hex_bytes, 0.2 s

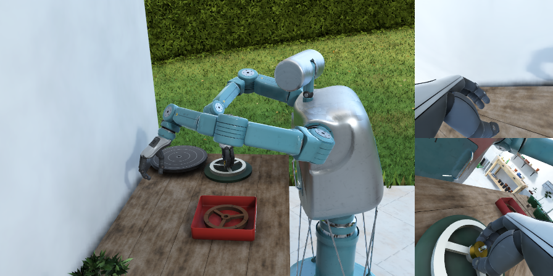R 35 753 1539, 0 100 -1, 27 -1 -96, 22, tips 12 28 124, 24 66 125, 6 65 124. L -234 673 1317, 0 100 0, 79 0 61, 38, tips 15 -21 125, 24 -73 125, 6 -73 125. Base. Camera 800, -2 38 92, 100 6 0

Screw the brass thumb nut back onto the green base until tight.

7FF7FE7FF7FA7FB946EB28008008008008008008008008008008008008008008009AA800800800800800800800800800800800800
